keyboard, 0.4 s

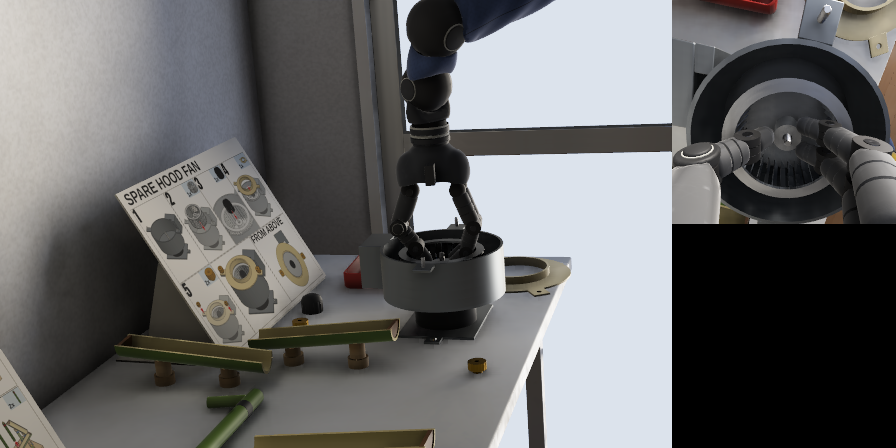R 114 502 1662, 1 100 0, 98 -1 -17, 24, tips 0 -23 176, 15 23 177, -15 24 177. Base. Camera 1412, -2 26 97, 100 9 0

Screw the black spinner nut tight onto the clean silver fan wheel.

> a15 r60 w7 i8 q4 j12 z19 thumb 0 -11 1 index 0 10 1 middle 0 9 1
